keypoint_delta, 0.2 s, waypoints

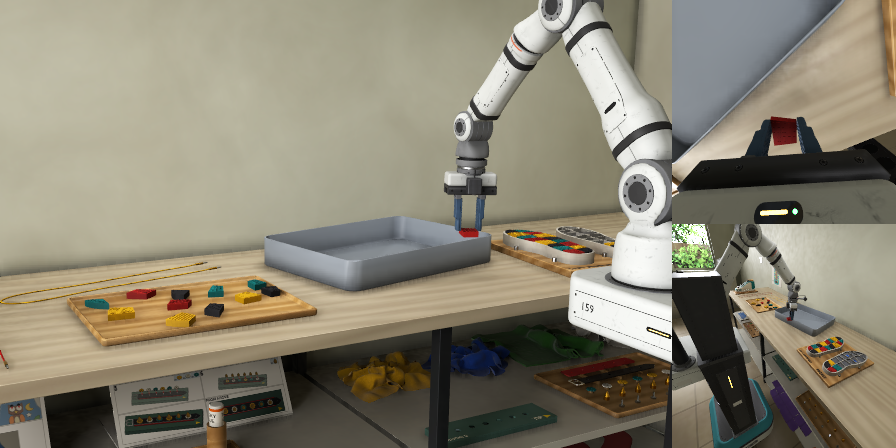R 305 366 1911, -1 100 0, 100 1 8, 36. Base. Camera 492, 0 19 98, 100 -1 0

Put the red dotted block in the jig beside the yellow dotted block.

R549500532507501498497500502 B500500500
